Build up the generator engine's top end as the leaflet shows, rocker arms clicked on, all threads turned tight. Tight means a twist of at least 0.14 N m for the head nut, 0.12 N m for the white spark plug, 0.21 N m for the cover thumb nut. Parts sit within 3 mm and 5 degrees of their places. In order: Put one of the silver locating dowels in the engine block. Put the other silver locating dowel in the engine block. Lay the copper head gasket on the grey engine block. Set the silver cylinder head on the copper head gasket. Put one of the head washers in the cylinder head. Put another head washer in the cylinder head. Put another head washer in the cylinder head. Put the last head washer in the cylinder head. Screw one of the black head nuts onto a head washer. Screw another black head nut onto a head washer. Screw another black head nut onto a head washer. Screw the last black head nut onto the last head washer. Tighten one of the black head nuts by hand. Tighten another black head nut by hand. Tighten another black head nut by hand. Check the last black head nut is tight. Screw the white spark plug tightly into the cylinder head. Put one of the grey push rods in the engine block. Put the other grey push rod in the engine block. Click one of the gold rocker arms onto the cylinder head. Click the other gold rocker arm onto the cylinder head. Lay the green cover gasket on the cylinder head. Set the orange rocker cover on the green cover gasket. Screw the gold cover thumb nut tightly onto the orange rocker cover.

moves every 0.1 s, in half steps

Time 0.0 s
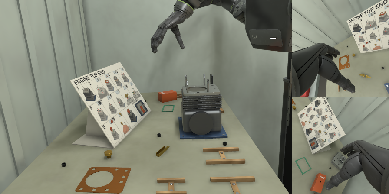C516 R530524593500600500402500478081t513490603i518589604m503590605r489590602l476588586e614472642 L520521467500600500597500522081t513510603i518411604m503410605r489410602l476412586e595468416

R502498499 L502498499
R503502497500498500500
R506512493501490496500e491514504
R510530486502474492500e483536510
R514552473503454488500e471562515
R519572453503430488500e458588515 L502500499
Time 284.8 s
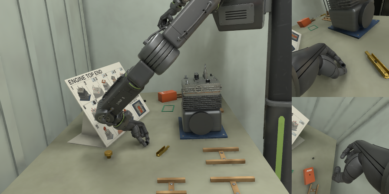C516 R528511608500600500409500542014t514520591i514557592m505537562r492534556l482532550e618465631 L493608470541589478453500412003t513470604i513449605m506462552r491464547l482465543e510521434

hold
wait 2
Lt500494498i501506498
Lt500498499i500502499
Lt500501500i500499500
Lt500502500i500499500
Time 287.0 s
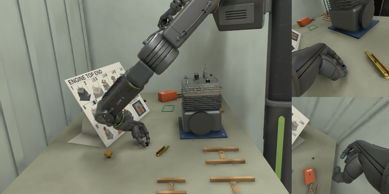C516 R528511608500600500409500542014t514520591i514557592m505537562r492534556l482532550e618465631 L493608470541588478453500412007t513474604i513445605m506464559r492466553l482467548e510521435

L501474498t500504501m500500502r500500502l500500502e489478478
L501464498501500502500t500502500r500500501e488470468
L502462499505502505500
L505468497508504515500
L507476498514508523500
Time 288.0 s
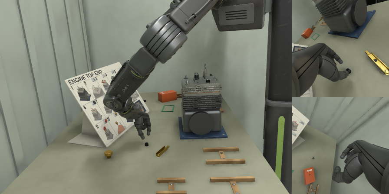C516 R528511608500600500409500542014t514520591i514557592m505537562r492534556l482532550e618465631 L494599470514599491446500416013t513479604i512443605m506464562r492466556l482467550e514510414

L505488497516508523500
L504492499510504515500
hold
hold
hold
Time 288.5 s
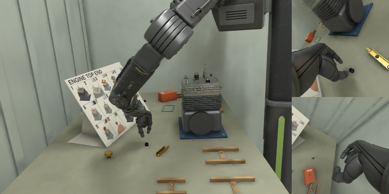C516 R528511608500600500409500542014t514520591i514557592m505537562r492534556l482532550e618465631 L494598470499600500442500418013t513479604i512443605m506464562r492466556l482467550e517507410

L502500499
hold
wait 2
L501512498
L501526498501498498500
L501540498
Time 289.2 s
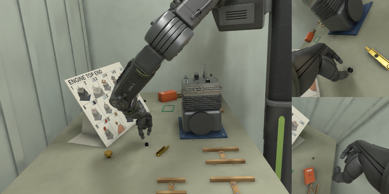C516 R528511608500600500409500542014t514520591i514557592m505537562r492534556l482532550e618465631 L494600470500600500443500418013t513479604i512443605m506464562r492466556l482467550e517508411

L501546498
L502544501498498499500
L502536499
L502522499
hold
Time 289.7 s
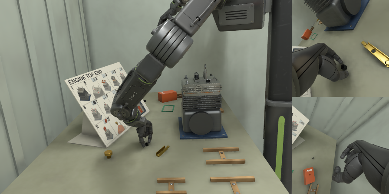C516 R528511608500600500409500542014t514520591i514557592m505537562r492534556l482532550e618465631 L494607470501600500444500417013t513479604i512443605m506464562r492466556l482467550e517514415

hold
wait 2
Lt500495500i501505500
hold
Li501506500
Lt500496500i500506500
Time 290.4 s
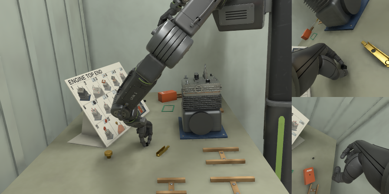C516 R528511608500600500409500542014t514520591i514557592m505537562r492534556l482532550e618465631 L494608470501600500444500417006t513474604i513448606m506464562r492466556l482467550e517514415

Lt500496500i500505500
Li501506500
Lt500498500i501504499
Lt500494498i501508497m500500498r500500498l500500498
Lt501491497i501509496m500500497
Lr500500497l501500498
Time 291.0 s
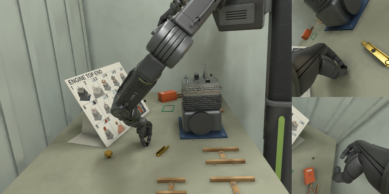C516 R528511608500600500409500542014t514520591i514557592m505537562r492534556l482532550e618465631 L494608470501600500444500417003t513473604i513451605m506464560r492466554l482467549e517514415

Lt501489497i501510497m500500497l501500498
Lt501490497m500500497r500500498
Li502510497r500500498l500500498
Lm500500497r500500498l500500498
hold
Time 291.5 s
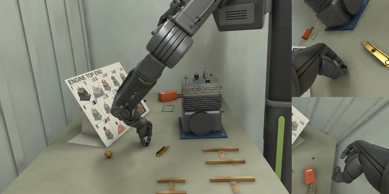C516 R528511608500600500409500542014t514520591i514557592m505537562r492534556l482532550e618465631 L494608470501600500444500417002t513472604i514452606m506464556r492467551l482467546e517514415

Lm500500497r500500498l500500498
hold
Lt500495499i500505499m500500499
Lt501500500i499500500m500500501r500500501l500500501
Lt500501500i500499500
Lt500501500i500498500
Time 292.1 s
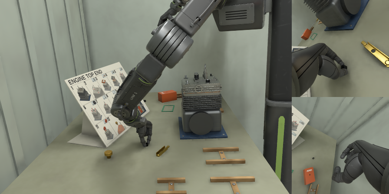C516 R528511608500600500409500542014t514520591i514557592m505537562r492534556l482532550e618465631 L494608470501600500444500417004t513474605i513451606m506464555r492467550l482467545e517514415

Lt500502500i500498500m500500501
Lt500502500i500497500
Lt500503500i500496500
Lt500501500i500496500
Lt500499500i500496500
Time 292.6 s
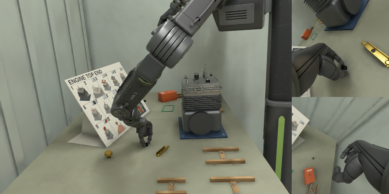C516 R528511608500600500409500542014t514520591i514557592m505537562r492534556l482532550e618465631 L494608470501600500444500417009t512477605i514447606m506464556r492467550l482467545e517514415

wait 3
L501502498
hold
L501504498
Li499501500
Lt500500499
hold
Li500501500
hold
Li500501500
hold
Lt500499501i500503500m499500507r500500505l500500505
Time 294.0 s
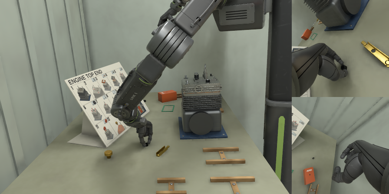C516 R528511608500600500409500542014t514520591i514557592m505537562r492534556l482532550e618465631 L494608470501600500444500417008t513475604i513446605m506464556r492467551l482467546e517514415

Lt500497501i500505500
Li500505500
Lt500495500i500506500
Lt500494500i501507500
Lt500498499i501506499
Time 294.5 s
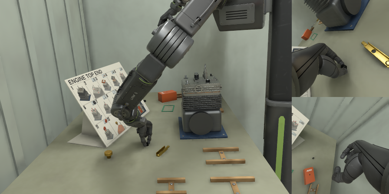C516 R528511608500600500409500542014t514520591i514557592m505537562r492534556l482532550e618465631 L494607470501600500444500417003t513472605i513449607m505464563r492467555l482467550e517514415

Lt500495498i501508497m500500499l500500499
Lt501491496i502512495m500500497r500500498l500500498
Lt501490497l501500498
Lt501490497m500500497r500500497l501500498
Lm500500497l501500498
Lr500500498
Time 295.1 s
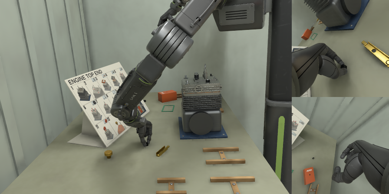C516 R528511608500600500409500542014t514520591i514557592m505537562r492534556l482532550e618465631 L494608470501600500444500417002t512472604i513451606m505463558r492467552l483467547e517514415

hold
Lm500500497r500500498l500500498
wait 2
L501500496m500500498r500500498l500500498
L501498496
L501494498
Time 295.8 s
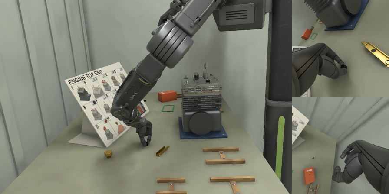C516 R528511608500600500409500542014t514520591i514557592m505537562r492534556l482532550e618465631 L494608470501600500444500417002t512472604i514451606m505463554r492467549l482467544e517514415

L501490498m500499498r499499499l500499499
L500486500
L502484501
hold
Lt502490498r500499499l500499499
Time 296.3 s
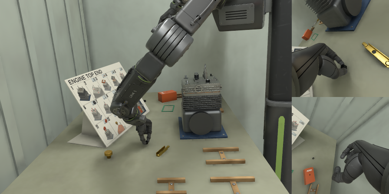C516 R528511608500600500409500542014t514520591i514557592m505537562r492534556l482532550e618465631 L494605470501600499444500417003t512472604i514451606m505462552r491466548l482466543e517513414

hold
hold
hold
L504482501500502500500
L509462505500504500500t501490497i501510497r500499500
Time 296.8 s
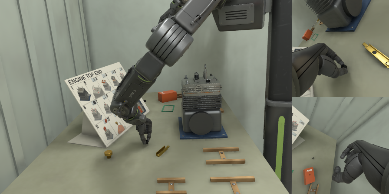C516 R528511608500600500409500542014t514520591i514557592m505537562r492534556l482532550e618465631 L494605470501600500444500417003t513472605i514451606m505462552r492465547l482465542e517512413

L517428515500510500500
L525400523502516501500
L533372530502520501500
L538356535500522500500
L539346538500524500500
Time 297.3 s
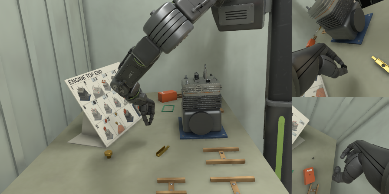C516 R528511608500600500409500542014t514520591i514557592m505537562r492534556l482532550e618465631 L498585475500600500436500424003t513472605i513451606m505462552r492464547l482465542e516502407

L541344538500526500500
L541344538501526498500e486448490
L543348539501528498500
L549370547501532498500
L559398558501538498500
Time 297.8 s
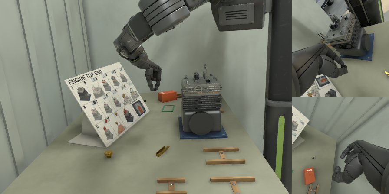C516 R528511608500600500409500542014t514520591i514557592m505537562r492534556l482532550e618465631 L506555483499600500423500436003t513472605i513451606m505462552r492464547l482465542e514492405

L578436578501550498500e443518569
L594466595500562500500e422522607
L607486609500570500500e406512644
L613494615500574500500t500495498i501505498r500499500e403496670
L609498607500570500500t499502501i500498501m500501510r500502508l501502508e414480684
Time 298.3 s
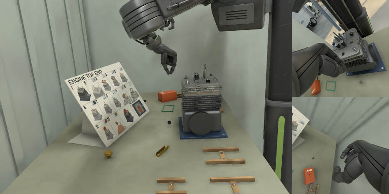C516 R528511608500600500409500542014t514520591i514557592m505537562r492534556l482532550e618465631 L524547502500600500404500473000t514466603i514457604m505462552r492464547l482465542e499496425

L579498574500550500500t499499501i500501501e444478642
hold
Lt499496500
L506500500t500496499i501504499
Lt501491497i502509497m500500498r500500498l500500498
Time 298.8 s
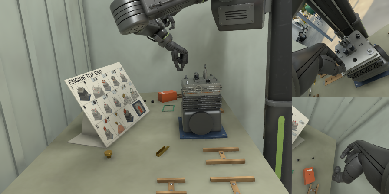C516 R528511608500600500409500542014t514520591i514557592m505537562r492534556l482532550e618465631 L534547512500600500400500494000t513466605i514456606m505463562r492466555l482467550e492493443

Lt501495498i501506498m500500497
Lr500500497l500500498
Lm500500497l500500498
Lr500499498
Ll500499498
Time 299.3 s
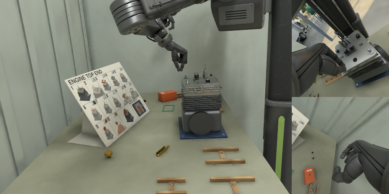C516 R528511608500600500409500542014t514520591i514557592m505537562r492534556l482532550e618465631 L534547512500600500400500494000t513466604i514457605m505463558r492466552l482467547e492493443

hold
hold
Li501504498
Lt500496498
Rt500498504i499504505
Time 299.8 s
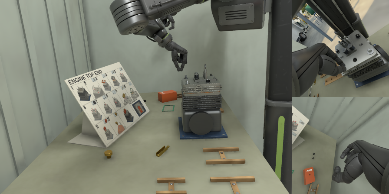C516 R528511608500600500409500542014t514520591i514557592m505537562r492534556l482532550e618465631 L534547512500600500400500494000t513466604i515457605m505463558r492465551l482466546e492493443

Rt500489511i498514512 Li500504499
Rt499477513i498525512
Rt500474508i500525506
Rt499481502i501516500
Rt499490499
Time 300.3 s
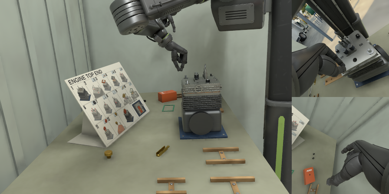C516 R528511608500600500409500542055t514494604i513587604m505537562r492534556l482532550e618465631 L534547512500600500400500494000t512466604i514457605m505463557r492465551l482466546e492493443

hold
Ri500501500
Rt500499500
hold
R501502498t500503501i500492502 L501498498500498500500t500497499i501503499
R496514501t500509501i500488501 L495496495500492500500t500502500i500498500m500500501r500500501l500500501e498486491
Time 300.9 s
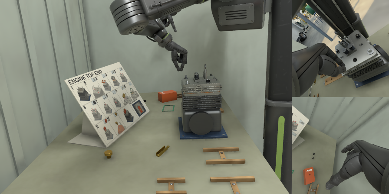C516 R528512608500600500409500542057t513491604i513585605m505537562r492534556l482532550e618465631 L534547512500600500400500494000t512466604i514457605m505463557r492465551l482466546e492493443

R489532503500502500500t500513501i500489501 L486490492500482500500t500510501i499489501m500500503r500500502l501501502
R478560511500504500500t500512500i500489500 L471482486500466500500t500514500i498485500m500500505r500500503l500501503
R467586514500506500500t500511500i500488500 L460476480500450500500i499487500
R459612520500508500500t500512500i500488500 L448470477500436500500m500500502r500500502
R452628522500510500500t500513500i500489500 L442468476500428500500t500502500l500500501
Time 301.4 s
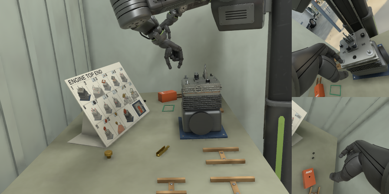C516 R522526611500600500411500545028t513510605i513565605m505537562r492534556l482532550e612467632 L527543509500600500406500465015t512480604i513442606m505463562r492466554l482467549e494489433

R450638523500510500500t500510500e420530503 L439464475500424500500
R449642525502510501500t500509500i500495500e413534499 L439464475500424500500r500501501
R449644525501510502500t500499500 L439462473500422500500
R449644525501510502500t501514496i502482495m500500499r500500499l501501499 L439464473500422500500
R449644527499510502500t500502500i500498500m500500501r500500499l501500500 L437464472500422500500
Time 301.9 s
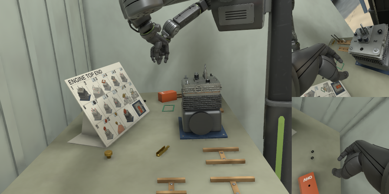C516 R512555616501600500414501552008t513523603i514551604m506537561r492534555l482533550e596475631 L514536504500600500437500422015t512480604i513441606m505463562r492467555l482467550e502483416

R449644527499510502500t501512497i501490497m499500500l500500499e412572473 L437464474499424502500t500499500
R449644527499510502500t502523491i503480491m500500498r500500498l500500498e412576465 L439464475499424502500
R449640525501510502500t500497501i499505501m500500501r500500501l500500501 L439462475502424501500
R452632524502508501500m500500501r500500501l500500501 L439462475502422501500
R457616521502508501500 L439462475502422501500
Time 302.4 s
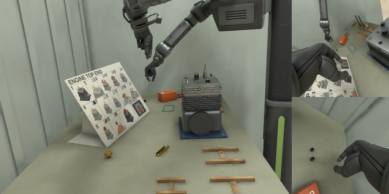C516 R501583622501600499418501557008t513525604i513554605m505537562r492534555l482533550e579489624 L501529499500600500486500401014t512479604i513441606m505463562r492467555l482467550e510478405

R467590516 L439462475500422500500
R476564512501506502500 L439464475500422500500
R488536507 L439464475500422500500
R495518503 L440462475499422502500
L440462475499422502500
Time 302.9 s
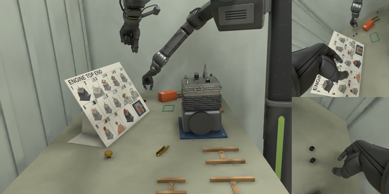C516 R497593623500600500419500559012t513522604i513557605m505537562r492534555l482533550e572499617 L488522493500600499538499408014t512479604i513441606m505463562r492467555l482467550e516475400

L440462477499422502500
L438462477502422501500
R502498501 L438462477502422501500e485488510
L442464478499426502500e479488515
L448468479499434502500e476488518
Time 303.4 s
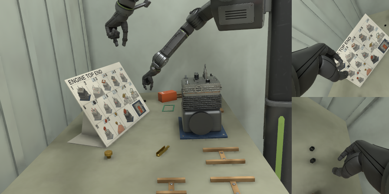C516 R497593623500600500419500559012t513522604i513557605m505537562r492534555l482533550e572499617 L476515489500600500580500439014t512479604i513441606m505463562r492467555l482467550e515473401

L461474483499448502500e478492519
L472482488500462500500e482494514
Le489498511
L495494496
L501496498499496502500
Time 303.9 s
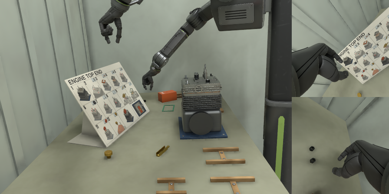C516 R497593624500600500419500559012t513522604i513557605m505537562r492534555l482533550e572499617 L471512487500600500590500457014t512479604i513441606m505463562r492467555l482467550e512472403

hold
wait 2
L502500501
hold
B499496505
B497487518
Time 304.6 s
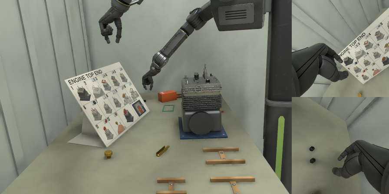C516 R497593623500600500419500559012t513522604i513557605m505537562r492534555l482533550e572499618 L471512487500600500591500458014t512479604i513441606m505463562r492467555l482467550e513472403

B494475536
B492464551
B491456561
B490453565
B490454564
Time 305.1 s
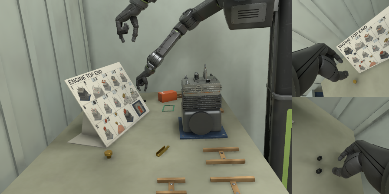C516 R487593618500600500410500543012t513522604i513557605m505537562r492534555l482533550e562499626 L488511479499600500597501476014t512479604i513441606m505463562r492467555l482467550e544472404

B491459558
B493467546
B495479530
B498491513
hold
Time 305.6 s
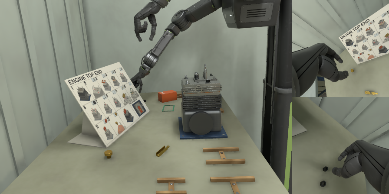C516 R480594613500600500404500529012t513522604i513557605m505537562r492534555l482533550e553499631 L501512475500600499600500491014t512479604i513441606m505463562r492467555l482467550e567472409

hold
hold
hold
hold
hold
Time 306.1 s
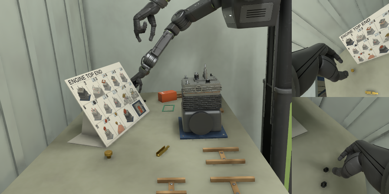C516 R480593612500600500404500529012t513522604i513557605m505537562r492534555l482533550e553499631 L501512474500600500600500490014t512479604i513441606m505463562r492467555l482467550e567472409

hold
hold
R502508499
R505516497
R507522498
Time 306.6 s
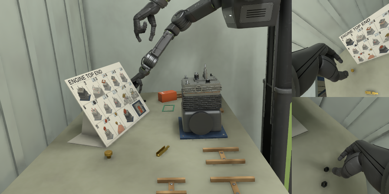C516 R480594612500600500404500529012t513522604i513557605m505537562r492534555l482533550e553500631 L501512474500600500600500490014t512479604i513441606m505463562r492467555l482467550e567472409

R507522498
R507516498
hold
hold
hold
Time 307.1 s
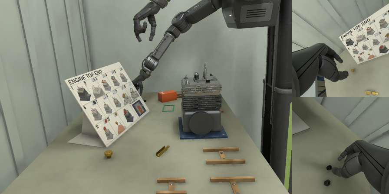C516 R481598611500600500404500529012t513522604i513557605m505537562r492534555l482533550e553502629 L501512474500600500600500490014t512479604i513441606m505463562r492467555l482467550e567472409

hold
R502512501500492500500
R502524501500484500500
R504536501500476500500
R504542501500472500500
R504542501499478502500
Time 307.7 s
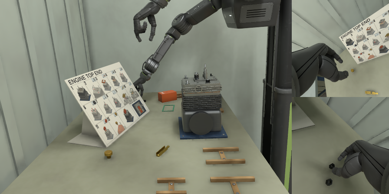C516 R481602612500600500402500519012t513522604i513557605m505537562r492534555l482533550e553505627 L501512474500600500600500490014t512479604i513441606m505463562r492467555l482467550e567472409

R502538499499486502500
R504526501
hold
R502504501
R502500501500500500500
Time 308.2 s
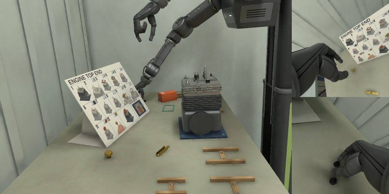C516 R481608611500600500401500512012t513522604i513557605m505537562r492534555l482533550e553509624 L501512474500600500600500490014t512479604i513441606m505463562r492467555l482467550e567472409

hold
hold
hold
Rt499500500
hold
hold
R501500502
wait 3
Rt500503500i500498500
Rt500505500i500496500
hold
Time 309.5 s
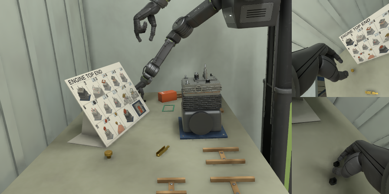C516 R481608612500600500401500513010t512523605i513555605m505537562r492534555l482533550e553509624 L501512474500600500600500490014t512479604i513441606m505463562r492467555l482467550e567472409

Rt500505500i500496500
Rt500505500i500496500
Rt500505500i500496500
R502500501t500506500i500495500
Rt500503499i500499499
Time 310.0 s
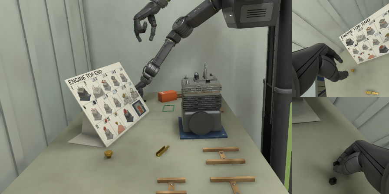C516 R481608612500600500401500513004t512527605i513551606m505537562r492534555l482533550e553509624 L501512474500600500600500490014t512479604i513441606m505463562r492467555l482467550e567472409

Rt501507498i501494498m500500499r500500499l500500499
Rt501511496i501491497m500500497r500500497l501500498
hold
Rm500500497l501500498
Rm500500497r500500498l501500498
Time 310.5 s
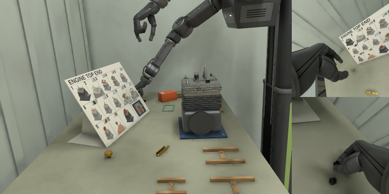C516 R481608612500600500401500512002t513529605i513550605m505537559r492534553l483533548e553509624 L501512474500600500600500490014t512479604i513441606m505463562r492467555l482467550e567472409

Rr500500498
Rm500500497r500500498l500500498
hold
Rm500500498r500500498l500500498
Rt501507498i501493498
Rt500502499i500498499m500500501r500501500l501500500
Rt500499500i500501500m500500501r500500501l500500501
Rt500499500i500502500
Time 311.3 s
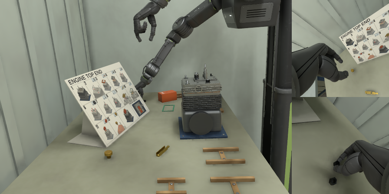C516 R481608612500600500401500512004t512527605i513551605m505537556r492533550l482533545e553509624 L501512474500600500600500491014t512479604i513441606m505463562r492467555l482467550e567472409

Rt500498500i500502500
Rt500498500i499503500
Rt500498500
Rt500498500
Rt500498500i499502500
Ri500502500
Rt501498500
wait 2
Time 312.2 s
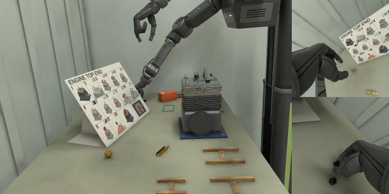C516 R481608612500600500401500512008t513525604i513554605m505537556r492533551l482533546e553509624 L501512474500600500600500490014t512479604i513441606m505463562r492467555l482467550e567472409

Rt500503500i500498500m500499506r500500505l500500504
Rt501508498i501493498m500499504r500501503l500500503
Rt500510498i501492498m500500499r500501499l500501499
R502500499t499498501i499502501m500500502r500500502l500500502
Rt499496501m500500502r500500502l500500501
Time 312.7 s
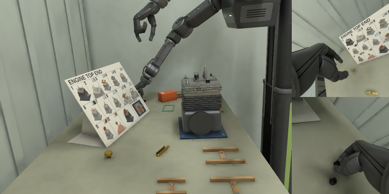C516 R481608612500600500401500512003t513528604i513551605m505536559r492534552l482533547e553509624 L501512474500600500600500490014t512479604i513441606m505463562r492467555l482467550e567472409

R502498499i499504501m500500504r500500502
R502500499t500497500r500500501l500500501
Rt500499500
R502500501
Rt500501500
R502500499
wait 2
Rt500504500i500497500
Rt500505500i500495500
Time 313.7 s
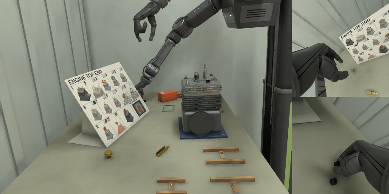C516 R481608611500600500401500513007t512526605i513554606m505536563r492534555l482533550e553509624 L501512474500600500600500490014t512479604i513441606m505463562r492467555l482467550e567472409

Rt500505500i501494500
Rt500505500i501493500
Rt501503499i501495499m500500499
Rt501508497i501491496m500500498r500501498l501500499
Rt501510497i502490496m500500497r500500497l501500498
